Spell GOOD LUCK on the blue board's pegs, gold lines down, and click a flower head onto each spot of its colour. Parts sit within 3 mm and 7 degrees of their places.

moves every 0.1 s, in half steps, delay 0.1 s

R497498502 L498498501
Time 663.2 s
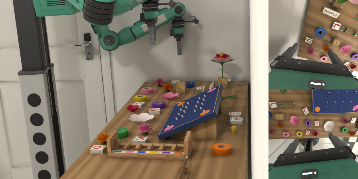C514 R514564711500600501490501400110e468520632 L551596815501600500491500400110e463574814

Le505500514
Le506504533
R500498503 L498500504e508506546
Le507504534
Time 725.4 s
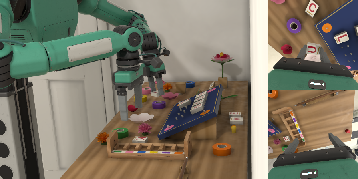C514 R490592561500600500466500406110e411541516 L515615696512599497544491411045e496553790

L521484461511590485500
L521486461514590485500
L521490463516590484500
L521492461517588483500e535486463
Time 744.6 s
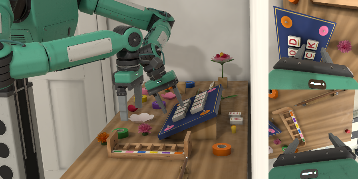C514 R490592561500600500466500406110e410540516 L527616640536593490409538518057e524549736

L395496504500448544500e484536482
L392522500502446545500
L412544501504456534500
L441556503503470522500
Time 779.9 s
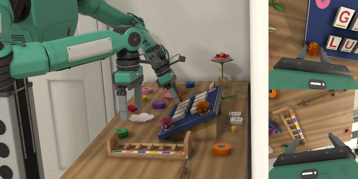C514 R490592561500600500466500406110e410541516 L537625697540591490476500403043e493556791

hold
hold
hold
L497498500500500500497
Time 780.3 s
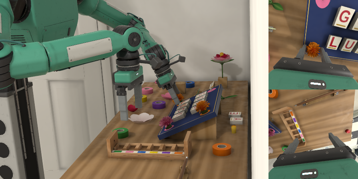C514 R490592561500600500466500406110e410541516 L537626696540591490476500403050e493557790

L497498500500500500511
hold
hold
hold
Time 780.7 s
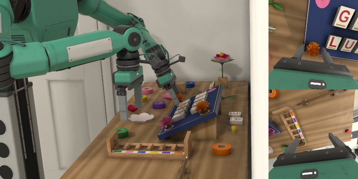C514 R490592561500600500466500406110e410541516 L537626696540591490476500403061e493557790

L497488502
L489470505
L485460506
L481458504
L485468503
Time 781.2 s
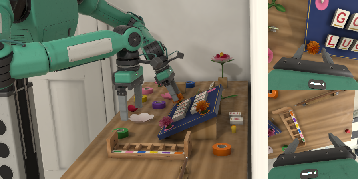C514 R490592561500600500466500406110e410541516 L535621697540591490476500403061e493555792

L491480501
L496490501
L498496501
hold
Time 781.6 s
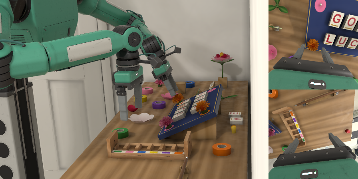C514 R490592561500600500466500406110e410541516 L533616697540591490476500403061e493553793

L498500501500500500460
L498498501500500500460
L497498500500500500460
L497498500500500500469
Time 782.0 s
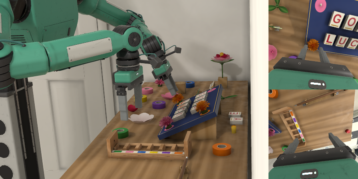C514 R490592561500600500466500406110e410541516 L533616697540591490476500403031e493553793

hold
hold
L498500501
L501502502
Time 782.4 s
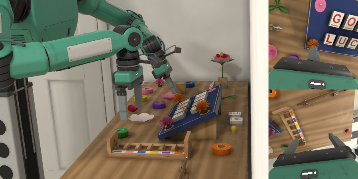C514 R490592561500600500466500406110e410541516 L533616697540591490476500403000e493553793

L503506500
L502508499
L502508499
L503506500
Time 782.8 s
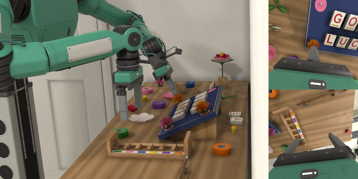C514 R490592561500600500466500406110e410541516 L534618697540591490476500403000e493554793

L503508500
L503510500
L503508500
hold
hold
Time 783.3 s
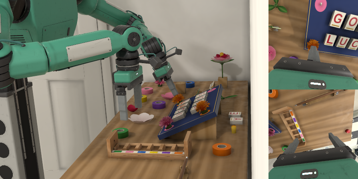C514 R490592561500600500466500406110e411541516 L534618697540591490476500403000e493554792

L497494502
L489478508500500500540
L484468533498498501540
L482468564497492502540
L483480600493478507536
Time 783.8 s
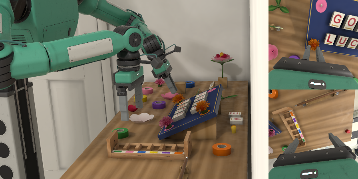C514 R491592561500600500466500406110e411541516 L532615700539591490476500403032e491551795

L485490624486462512500
L487498637483448517500
L489502640482440520500
L489502640483436522500
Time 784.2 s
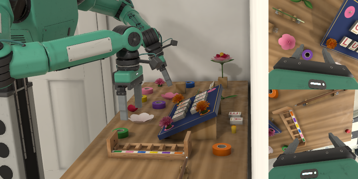C514 R490591561500600500466500406110e410541516 L529612724534594491502490400068e479532811

L489502640485434520500
L488500639488434521500
L488500641489434520500
L488502641491434519500
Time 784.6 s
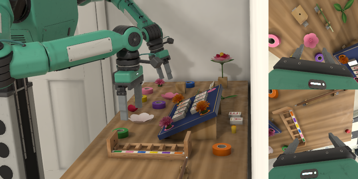C514 R490592561500600500466500406110e411541516 L527613753522597494549484414068e469509819

L486502640494434519500e466446507
L486502640496434518500e475460503
L488500639497434517500e480468502
L486504640502436516500
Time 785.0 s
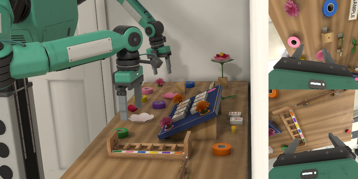C514 R490592561500600500466500406110e411541516 L525614783511599497585489449068e462496821

L487512634500442514500
L488530614503460510500
L493546586502478506500
L494550546501492502500
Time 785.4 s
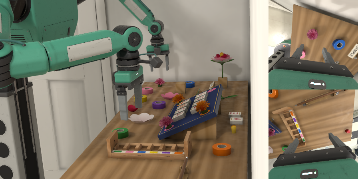C514 R490592561500600500466500406110e411541516 L523617811501600499599499486068e460493821

L496542518
L498522501502500499500
L499506498
hold
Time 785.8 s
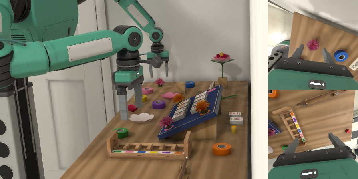C514 R490592562500600500466500406110e411541516 L523626817500600500600500490068e463499821

hold
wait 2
L498496497
hold
hold
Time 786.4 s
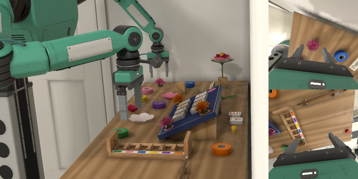C514 R490592562500600500466500406110e411541516 L523626817500600500600500490068e463499821

hold
L496512498
L496528498498500501500
L497540500
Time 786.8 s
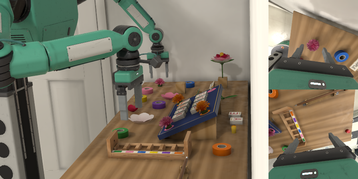C514 R490592561500600500466500406110e411541516 L523628816500600500600500490068e464500821

L497540500
L497530500
L497518500
hold
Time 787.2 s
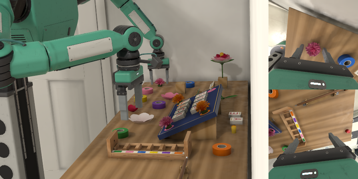C514 R490592562500600500466500406110e411541516 L523636817500600499600500490068e466506820

hold
L499498498500500500478
hold
hold
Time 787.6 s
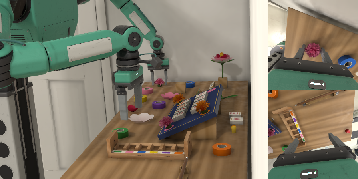C514 R490592561500600500466500406110e411541516 L523636817500600499600500490054e467507820

hold
hold
hold
hold
L497498500502500499503
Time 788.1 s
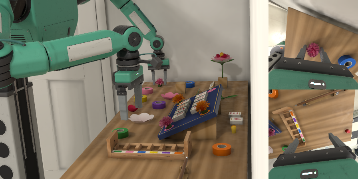C514 R490592561500600500466500406110e411541516 L523636817500600499600500490047e467507820

hold
L496498498500500500500
hold
L499496498500500500497
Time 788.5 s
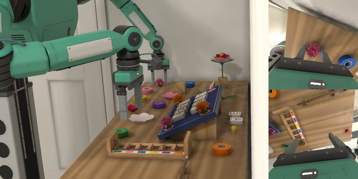C514 R490592561500600500466500406110e411541516 L523636817500600500600500490050e467507820

L499496498500500500509
hold
L497498500
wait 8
L497482500
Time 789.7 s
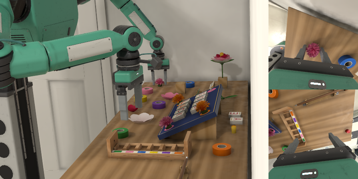C514 R490592561500600500466500406110e411541516 L523636817500600500600500490049e467507820

L499462498
L501432492502502499500
L505410479500506497500
L514406451499518496500
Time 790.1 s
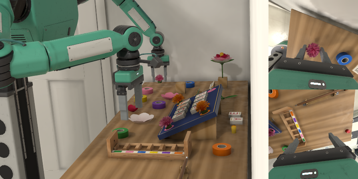C514 R490592562500600500466500406110e411541516 L523629816500600500599500490049e464502821

L522420421498530494500
L530446393499540491500
L534466382499548488500
L536478374500552486500
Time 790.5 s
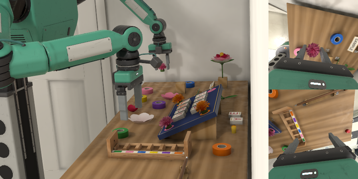C514 R490592561500600500466500406110e411541516 L527613801504600499596496471049e461493821

L537482373501554484500
L536484371502554486500
L534482372505552487500
L536482371505552487500
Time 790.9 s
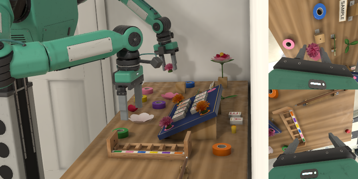C514 R490592561500600500466500406110e411541516 L535609775514599497576487437049e465502820

L536484374506552484500
L536484374507552483500
L536482374508552484500
L536482374510550486500e564588452
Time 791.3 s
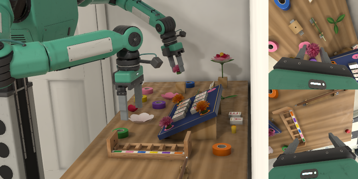C514 R490592561500600500466500406110e411541516 L543606748523597494545484412049e474519817

L536482374511550485500
L537482373512550482500
L534484372514550482500
L536486374514546482500
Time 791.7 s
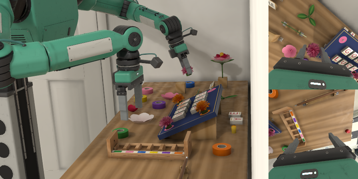C514 R490592561500600500466500406110e411541516 L552602721532595492508489401049e488536805

L536492378512540486500
L537508393510528490500e561546410
L536524416505516494500
L528532450502508496500
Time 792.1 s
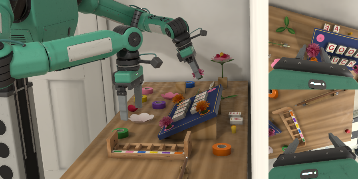C514 R490592561500600500466500406110e410540516 L560602696538592491479499402049e501549787

L518530480
L506518498
hold
hold
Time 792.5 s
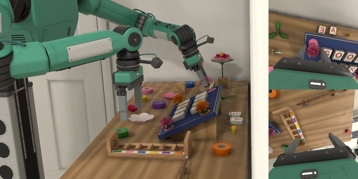C514 R490592561500600500466500406110e410540516 L565608689539592491476501403049e505553779

hold
hold
hold
L498498504
hold
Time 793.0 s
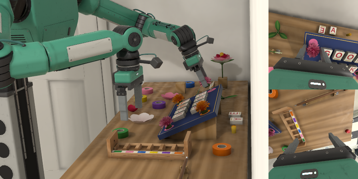C514 R490592561500600500466500406110e410540516 L564608689539591491476500403049e505553779

L498498504
hold
hold
hold
L506504498
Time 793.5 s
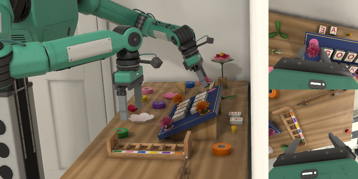C514 R490592561500600500466500406110e410540516 L564608690539591490476500403049e504553780

L512508496497500500500
L512508496
L509506496
L508504497
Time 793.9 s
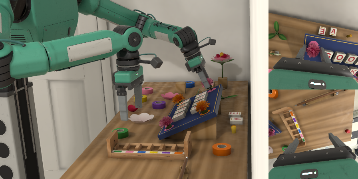C514 R490592561500600500466500406110e410540516 L567609689539591489476499403049e505554779

L506504498
L502506499
L500506500
L498504501
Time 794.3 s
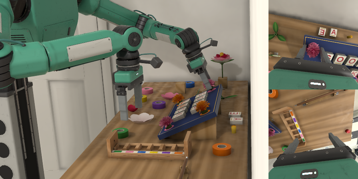C514 R490592561500600500466500406110e410540516 L568611689539591489476499403049e505554778

hold
hold
hold
L498498501500500500512
hold
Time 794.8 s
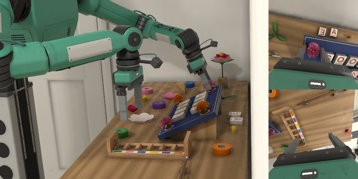C514 R490592561500600500466500406110e410540516 L568611689539591489476499403049e505555778

hold
hold
L494488502
L487472502
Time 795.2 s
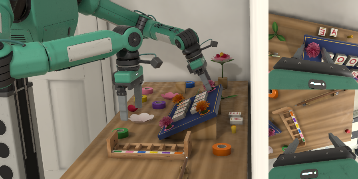C514 R490592561500600500466500406110e410540516 L568611689539591489476499403061e505555778

L482460506
L481458504500502500500
L485468503
L492480503
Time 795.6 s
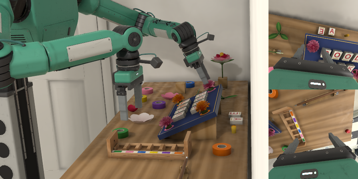C514 R490592561500600500466500406110e410540516 L565604689539591489475499403061e505552780

L495492503
hold
L497498500
L497498500500500500460
